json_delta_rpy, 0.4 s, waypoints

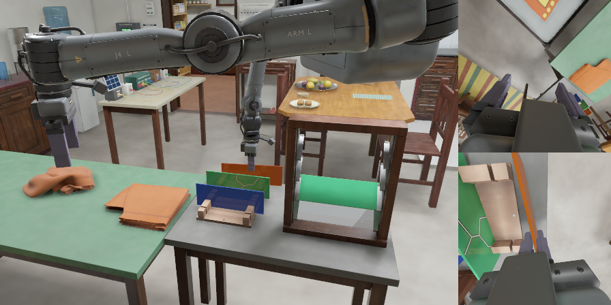R 87 -577 844, 0 0 -100, -38 -92 0, 12. L 667 16 1232, 0 0 -100, 0 -100 0, 94. Base. Camera 476 779 1527, -19 -90 -40, -98 22 -2

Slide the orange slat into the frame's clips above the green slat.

{"right": {"position": {"x": -0.1, "y": 0.0, "z": 5.0}, "grip": 0.00}, "base": {"forward": 0.1, "left": 0.2, "turn_left": 0.0}}
